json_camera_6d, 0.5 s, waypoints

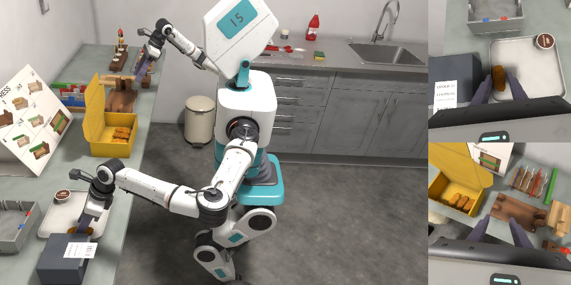R -358 -310 1567, -54 75 37, -29 -58 76, 57. L -419 265 1056, -52 71 47, -9 -60 80, 44. Base. Camera 1750, 8 -81 -59
{"right": {"position": [-0.358, -0.310, 1.567], "rotation": [-0.787, -0.307, -0.534, -0.290, -0.581, 0.761], "gripper": 0.057}, "left": {"position": [-0.419, 0.265, 1.056], "rotation": [-0.851, -0.368, -0.374, -0.093, -0.596, 0.798], "gripper": 0.044}, "base": [0.000, 0.000, 0.000]}

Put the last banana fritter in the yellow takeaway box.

{"right": {"position": [-0.358, -0.310, 1.567], "rotation": [-0.788, -0.307, -0.534, -0.290, -0.581, 0.761], "gripper": 0.057}, "left": {"position": [-0.423, 0.265, 1.070], "rotation": [-0.852, -0.374, -0.368, -0.084, -0.595, 0.799], "gripper": 0.044}, "base": [0.000, 0.000, 0.000]}
